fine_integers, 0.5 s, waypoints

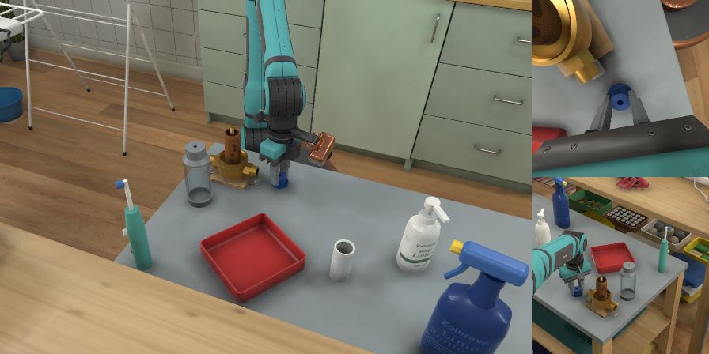R 358 313 26, 0 0 -100, -100 -4 0, 29. Camera 1043 818 713, -61 -49 -63, -64 77 2
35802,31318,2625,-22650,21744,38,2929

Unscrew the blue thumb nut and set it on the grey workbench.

35795,31315,1526,-22653,21698,50,90
